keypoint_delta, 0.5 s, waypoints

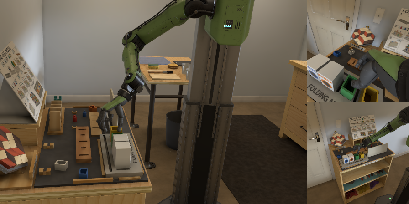R -124 585 1253, 9 93 -34, -94 -4 -34, 42, tips 15 18 125, 24 74 125, 6 75 125, -10 40 66. Base. Camera 701, 3 34 94, 100 -8 0

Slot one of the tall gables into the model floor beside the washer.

R433480493458512526512504514t500510499i500489500m500489500r500500500 B500500500
